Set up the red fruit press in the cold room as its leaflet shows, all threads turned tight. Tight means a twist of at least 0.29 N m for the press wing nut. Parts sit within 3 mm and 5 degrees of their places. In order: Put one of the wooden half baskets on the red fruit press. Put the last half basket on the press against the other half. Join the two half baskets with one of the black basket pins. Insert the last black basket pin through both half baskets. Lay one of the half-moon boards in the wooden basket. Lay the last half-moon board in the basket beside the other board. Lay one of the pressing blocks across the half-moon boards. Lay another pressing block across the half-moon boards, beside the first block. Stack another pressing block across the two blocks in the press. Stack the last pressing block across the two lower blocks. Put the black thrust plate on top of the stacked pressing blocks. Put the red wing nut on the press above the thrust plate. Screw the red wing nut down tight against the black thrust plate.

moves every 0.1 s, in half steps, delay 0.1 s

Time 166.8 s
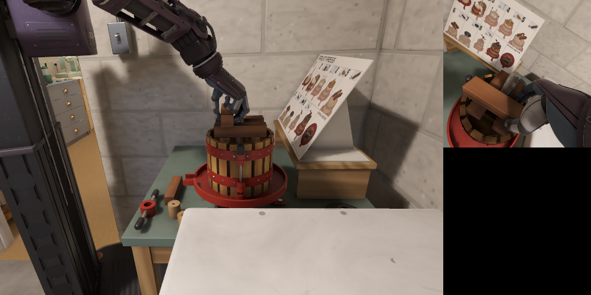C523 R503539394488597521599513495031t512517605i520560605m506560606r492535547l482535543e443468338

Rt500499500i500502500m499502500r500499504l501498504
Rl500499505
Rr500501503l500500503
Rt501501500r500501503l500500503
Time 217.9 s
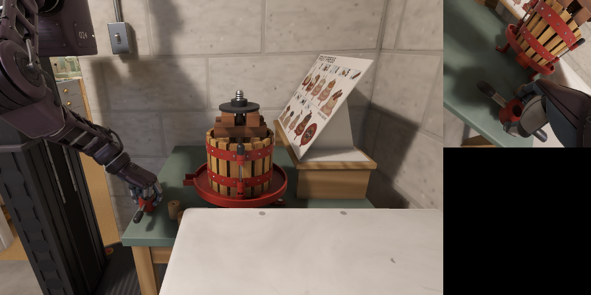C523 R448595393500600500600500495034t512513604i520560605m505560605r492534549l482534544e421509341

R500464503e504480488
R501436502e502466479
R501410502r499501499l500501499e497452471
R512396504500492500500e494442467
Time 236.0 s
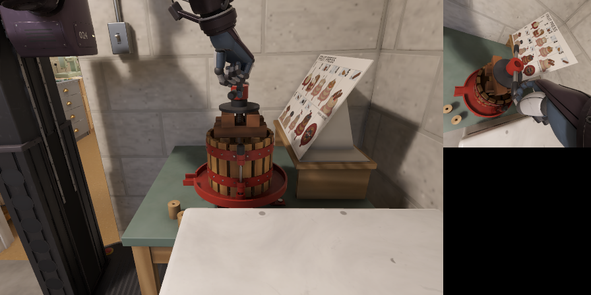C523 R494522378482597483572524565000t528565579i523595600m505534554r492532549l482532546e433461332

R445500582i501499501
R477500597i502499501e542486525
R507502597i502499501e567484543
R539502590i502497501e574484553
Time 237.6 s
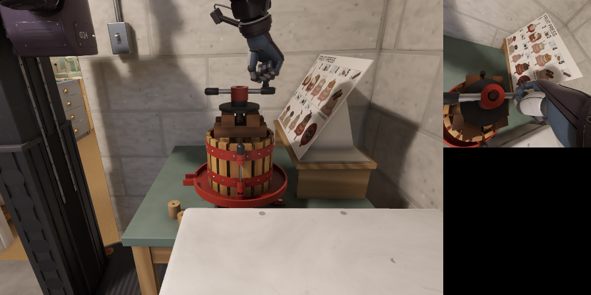C523 R519523392481597484572525565000t528565579i524591603m505534554r492532549l482532546e455461350

R497498482i499500499
R498498490i499502499
hold
hold
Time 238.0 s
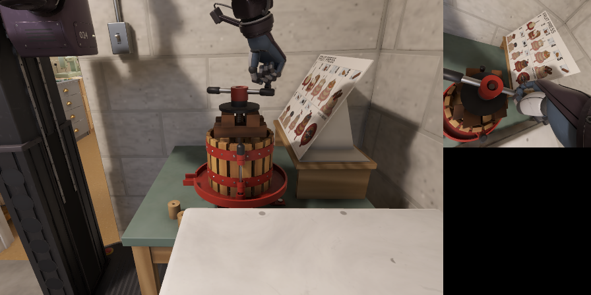C523 R519523389481597483572525565000t528565579i523594601m505534554r492532549l482532546e454462349

Ri500499500
hold
R497498495i501499500
R494498487i501499501
R491500484
R492500486
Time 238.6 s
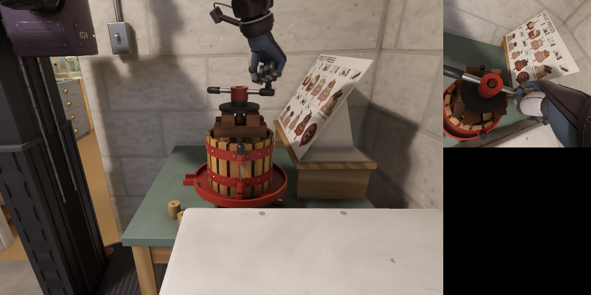C523 R519523386482597484572525565000t528565579i525595601m505534554r492532549l482532546e453462348

hold
hold
R496500501500500500500
Ri499496502
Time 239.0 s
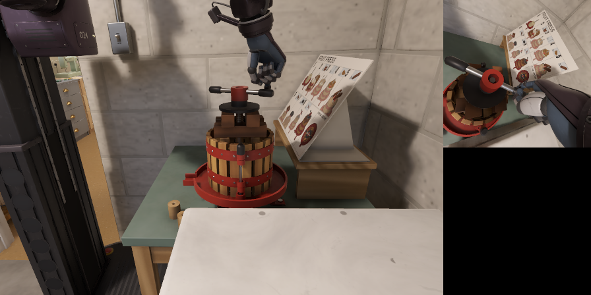C523 R518523385482597484572525565000t528565579i525595601m505534554r492532549l482532546e452462347

Ri498495502
hold
R498498501
Ri499494502
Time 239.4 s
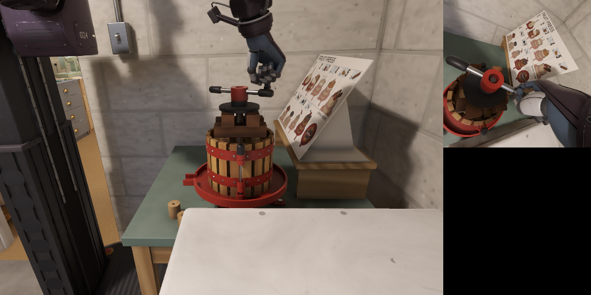C523 R518523385482597484572524565000t528565579i524594601m505534554r492532549l482532546e452462347

R497498500
R493500493i499494502
R487500485i499494502
R485498481i498493502
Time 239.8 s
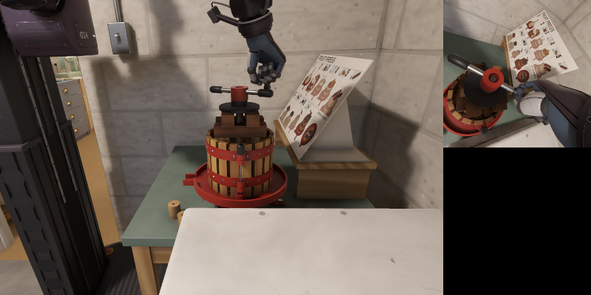C523 R518523384482597484572524565000t528565579i524594601m505534554r492532549l482532546e451462346

R486498480
Ri498491503
R493498493i498490503
hold
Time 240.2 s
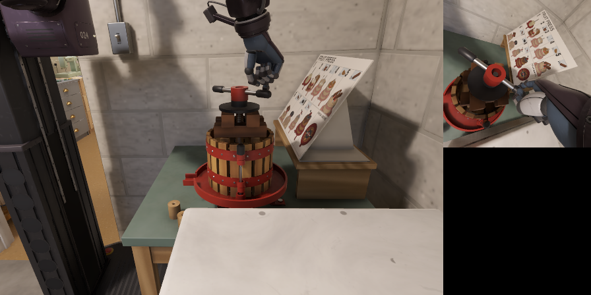C523 R516523382482597484572525565000t528565579i525598599m505534554r492532549l482532546e450462345

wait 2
R489498491i498488504
R484498484i497487505
R485498486i497485505
hold
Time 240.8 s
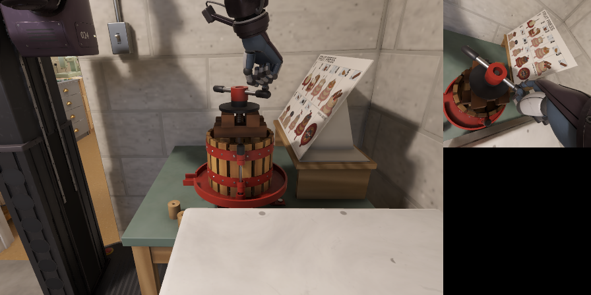C523 R515523381482597484572524565000t528565579i525600598m505534554r492532549l482532546e448462343

Ri497481507
Ri497480507
Ri497479507
Ri497478507
Ri497477507
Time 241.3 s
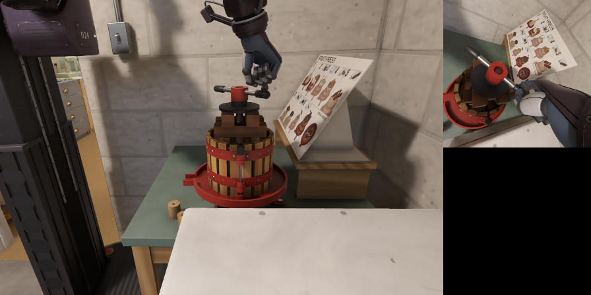C523 R515523381482597484572524565000t528565579i525600598m505534554r492532549l482532546e448462343

Ri497476507
R494498495i497476507
R503498508i497475507
R509494520i497475507
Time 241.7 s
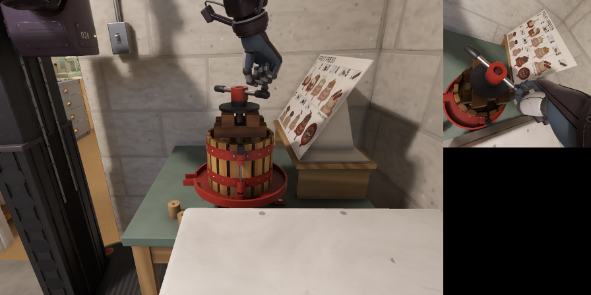C523 R516523382482597484572524565000t528565579i524595601m505534554r492532549l482532546e449462344

R512474524i497475506
R510448525e515470519
R505418518i499482502
R501406512i501501500
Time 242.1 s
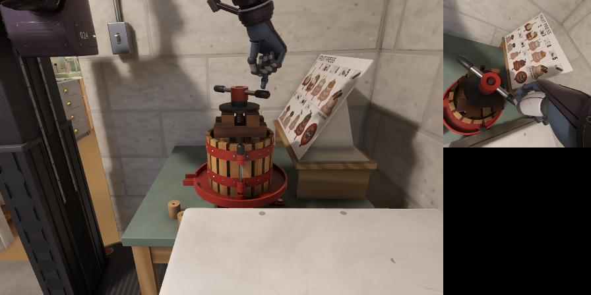C523 R518513385482597484572525565000t528565580i521571607m505534554r492532549l482532546e452457347

R500420507i502514498
R501442504i502516497
R500468503i501512497
Ri501508498
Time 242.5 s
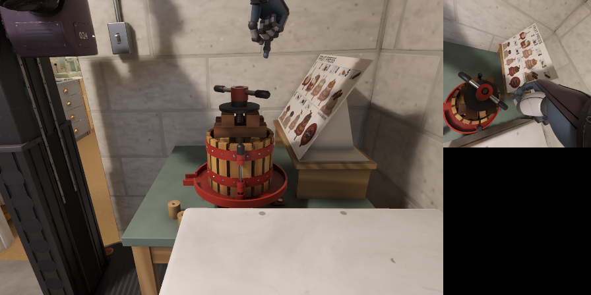C523 R519500386482597484572525565000t528565580i523587604m505534554r492532549l482532546e451453348

R497498502i501506498
hold
hold
hold
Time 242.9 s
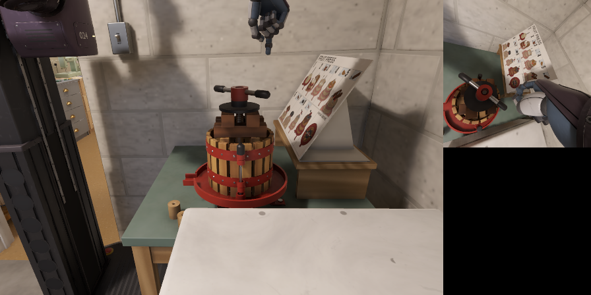C523 R519501386482597484572525565000t528565580i524592602m505534554r492532549l482532546e452453348

hold
R498500501
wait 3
Rt499499502
Rt498488513i498500501m500498510r500498504l500499501
Rt494463525i496499502m499509534r499499524l501496512
Rt491440524i494497502m499535548r498522549l500505534
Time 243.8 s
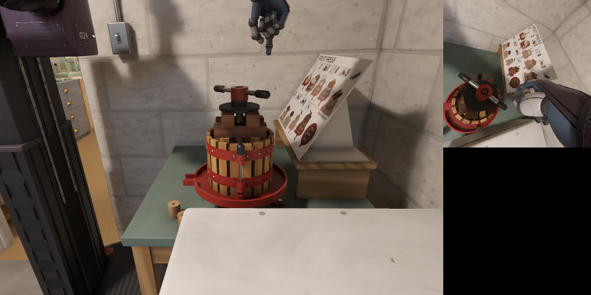C523 R519501386482597484572525565000t526554592i523592603m505531565r492529555l482530548e452453348

Rt489441513m498555540r498554548l496534544
Rt489455501i497498501m499549520r498555530l493559528
Rt493475496l497549509
Rm500511499r500515498l497525497
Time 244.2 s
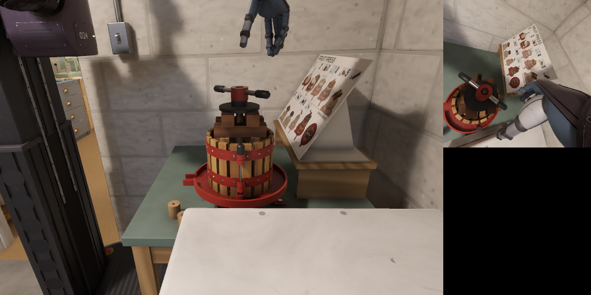C523 R519501386482597484572525565081t514494605i518590604m503586606r489581603l477578590e452453348

Rr500509499l500508497
Rl500504498
Rl499504498
hold
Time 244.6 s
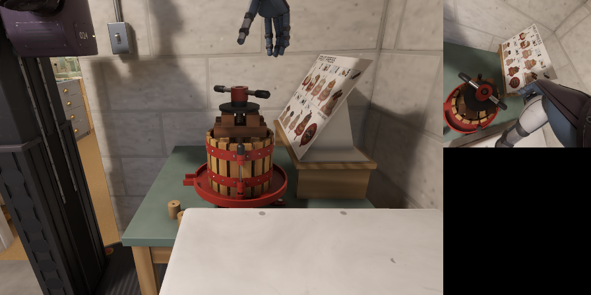C523 R519501386482597484572525565081t513489603i518589604m503590605r489590602l477585587e452453348

hold
hold
hold
hold
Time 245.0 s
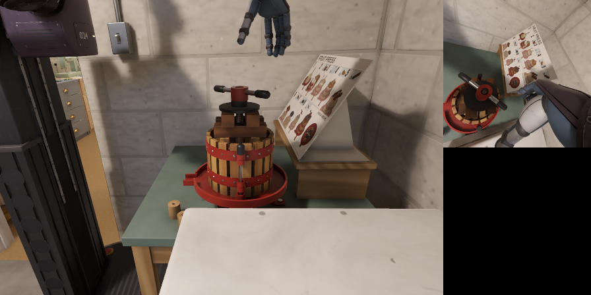C523 R519501386482597484572525565081t513489603i518589604m503590605r489590602l476588586e452453348

hold
hold
hold
hold
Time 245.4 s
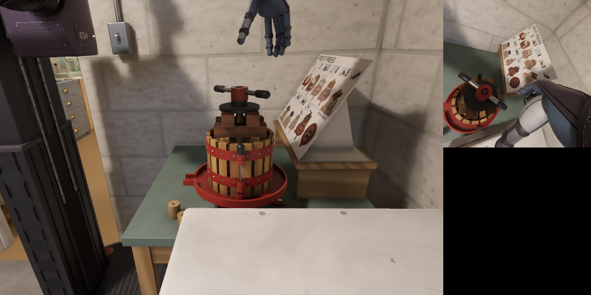C523 R519501386482597484572525565081t513489603i518589604m503590605r489590602l476588586e452453348

done
